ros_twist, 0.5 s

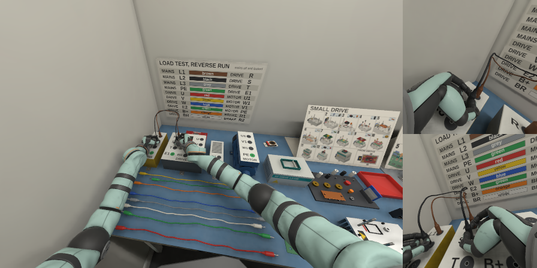R 666 57 100, 44 77 -46, 89 -45 10, 1, tips 16 29 90, 16 49 91, 6 38 53. L 697 156 91, 60 -69 -40, -74 -67 4, 2, tips 14 -27 90, 16 -45 93, 6 -38 53. Base. Head -7 36. Camera 132 -11 602, 74 -10 -66, -12 -99 1

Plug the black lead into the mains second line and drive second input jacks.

right_twist: {linear: {x: 0.002, y: 0.000, z: -0.035}, angular: {x: -0.01, y: 0.01, z: 0.00}}
right_gripper: {position: 0.000}
right_thumb: {thumb_x: 0.000, thumb_y: 0.000, thumb_z: 0.000}
right_index: {index_x: 0.000, index_y: 0.000, index_z: 0.000}
right_middle: {middle_x: 0.000, middle_y: 0.000, middle_z: 0.000}
left_twist: {linear: {x: 0.003, y: 0.001, z: -0.034}, angular: {x: 0.01, y: -0.01, z: 0.00}}
left_gripper: {position: 0.000}
left_thumb: {thumb_x: 0.000, thumb_y: 0.000, thumb_z: 0.000}
left_index: {index_x: 0.000, index_y: 0.000, index_z: -0.002}
left_middle: {middle_x: 0.000, middle_y: 0.000, middle_z: 0.000}
cmd_vel: {linear: {x: 0.000, y: 0.000}, angular: {z: 0.000}}
head: {pan: 0.00, tilt: 0.00}
